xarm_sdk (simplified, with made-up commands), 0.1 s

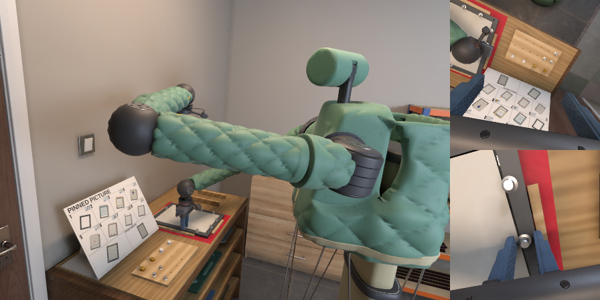R 668 -293 42, 0 0 -100, 20 98 0, 25. L 634 -97 511, 0 0 -100, 0 100 0, 110. Base. Camera 317 983 794, 13 -96 -25, -99 -15 6
right.set_servo_cartesian([668.4, -293.4, 42.0, 179.9, 0.0, 168.6])
right.set_gripper_position(195)
left.set_servo_cartesian([634.1, -97.0, 510.7, 179.9, -0.1, -179.9])
left.set_gripper_position(850)
base.move(0.0, 0.0, 0.0)

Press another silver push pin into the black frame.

right.set_servo_cartesian([668.4, -293.0, 54.1, 179.9, -0.1, 168.6])
left.set_servo_cartesian([633.6, -96.9, 510.6, 179.9, -0.2, -180.0])
